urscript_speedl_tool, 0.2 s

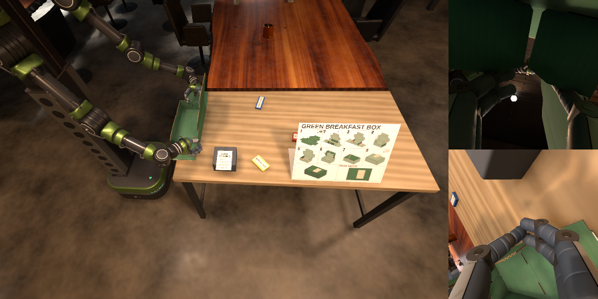R -205 955 676, 49 75 44, -50 66 -57, 0, tips 0 -4 145, 12 5 146, -12 5 146. L -271 932 1017, -14 11 -98, 99 11 -13, 49, tips 0 49 151, 12 -19 144, -12 -16 143. Base. Camera 1817, -6 82 56, 100 7 0

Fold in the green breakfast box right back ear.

speedl(in_tool([-0.051, -0.024, 0.083, 0.11, -0.36, 0.33]), a=5) # right
rq_move(255) # right
set_thumb([0.000, 0.000, 0.000]) # right
set_index([0.000, 0.000, 0.000]) # right
set_middle([0.000, 0.000, 0.000]) # right
speedl(in_tool([0.000, 0.000, 0.000, 0.00, 0.00, 0.00]), a=5) # left
rq_move(158) # left
set_thumb([0.000, 0.000, 0.000]) # left
set_index([0.000, 0.000, 0.000]) # left
set_middle([0.000, 0.000, 0.000]) # left
set_base([0.000, 0.000, 0.00])
